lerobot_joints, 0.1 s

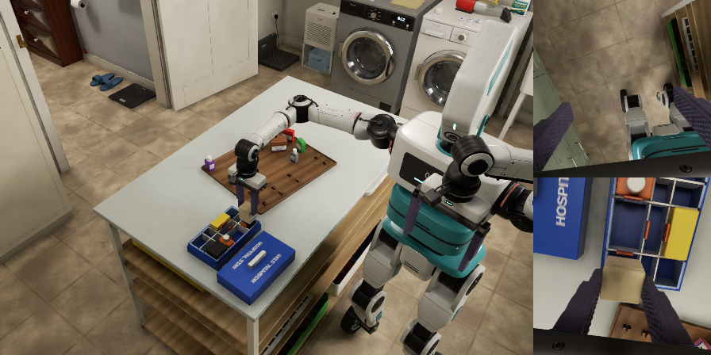R joints 58 79 -60 94 -95 89 3, 415 -491 118, 0 0 -100, 19 -98 0, 48. L joints 154 22 -126 79 -34 100 -138, 412 156 483, 0 0 -100, 0 -100 0, 128. Torso joints 388. Base. Camera 1139 378 1259, -51 -55 -66, -74 67 1
{"right_j1.pos": 58.1, "right_j2.pos": 79.4, "right_j3.pos": -59.5, "right_j4.pos": 94.4, "right_j5.pos": -95.5, "right_j6.pos": 89.4, "right_j7.pos": 2.8, "right_grip.pos": 38, "left_j1.pos": 154.5, "left_j2.pos": 22.1, "left_j3.pos": -126.5, "left_j4.pos": 78.8, "left_j5.pos": -33.9, "left_j6.pos": 100.3, "left_j7.pos": -138.0, "left_grip.pos": 100, "t1.pos": 387.6, "forward.pos": 0.0, "left.pos": 0.0, "turn_left.pos": 0.0}

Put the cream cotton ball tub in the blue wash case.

{"right_j1.pos": 57.8, "right_j2.pos": 79.3, "right_j3.pos": -59.6, "right_j4.pos": 94.3, "right_j5.pos": -95.6, "right_j6.pos": 89.0, "right_j7.pos": 2.8, "right_grip.pos": 30, "left_j1.pos": 154.5, "left_j2.pos": 22.1, "left_j3.pos": -126.5, "left_j4.pos": 78.8, "left_j5.pos": -33.9, "left_j6.pos": 100.3, "left_j7.pos": -138.0, "left_grip.pos": 100, "t1.pos": 387.6, "forward.pos": 0.0, "left.pos": 0.0, "turn_left.pos": 0.0}
